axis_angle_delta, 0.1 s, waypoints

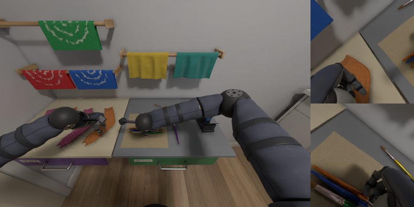R 510 46 810, 0 0 -100, 100 -10 0, 11, tips 18 29 106, 18 65 108, 6 43 74, -10 41 65, -22 40 59. L 467 271 878, 0 0 -100, -100 0 0, 7, tips 15 -31 124, 15 -63 126, 6 -43 74, -10 -40 66, -21 -39 59. Base. Head 0 39. Camera 136 0 1316, 78 0 -63, 0 -100 0

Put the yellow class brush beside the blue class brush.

right position: 0.0 0.0 0.2; gripper: 1.3; thumb: 0.0 -0.2 0.0; index: 0.0 0.2 0.0; middle: 0.0 0.0 0.0; ring: 0.0 -0.1 0.1; little: 0.0 0.0 0.0
left position: 0.0 0.0 0.0; gripper: 0.7; thumb: 0.0 0.2 0.0; index: 0.0 0.0 0.0; middle: 0.0 0.0 0.0; ring: 0.0 0.0 0.0; little: 0.0 0.0 0.0
base: -0.1 0.0 0.0
head: -0.7 -0.2
